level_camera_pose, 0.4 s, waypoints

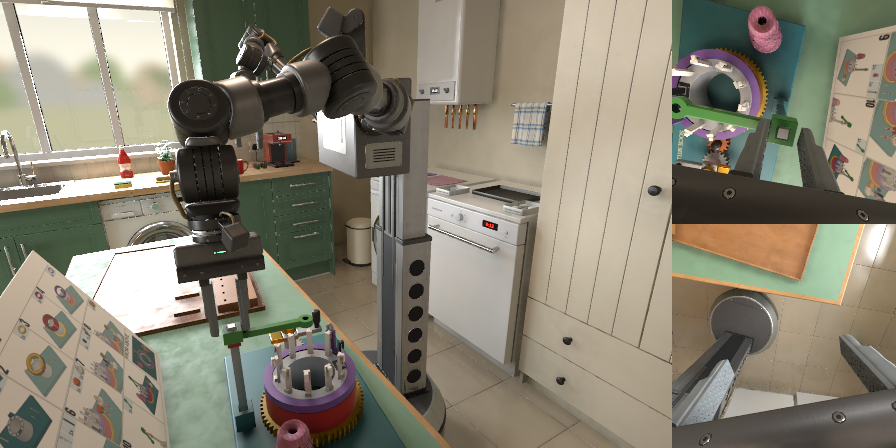R -312 134 1373, 0 100 0, -76 0 65, 110. L -160 290 467, 5 99 -16, -94 0 -33, 30. Base. Camera 482, -1 31 95, 100 4 0
R422534593500600500424500565110 L460572367505599484406500467030 B500500500

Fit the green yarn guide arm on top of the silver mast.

L460572367505598484406500467030
